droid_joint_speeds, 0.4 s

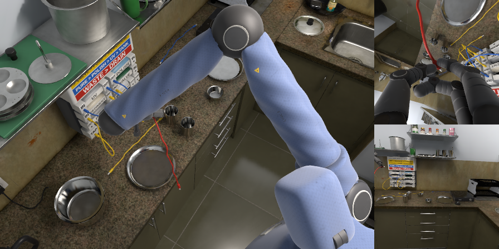R joints 136 -4 -137 102 -74 25 133, 768 -85 469, 21 -56 -80, 78 59 -21, 0, tips 0 -12 169, 15 9 175, -15 -25 119. Torso joints 858. Base. Camera 128 312 1502, 41 -37 -83, -67 -74 0

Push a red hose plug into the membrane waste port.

[-0.18, -0.09, -0.18, -0.42, 0.05, 0.00, -0.26, 1.00, 0.000, 0.000, 0.000, 0.000, 0.000, 0.000, 0.000, 0.000, 0.000, -0.001, 0.000, 0.000, 0.000]
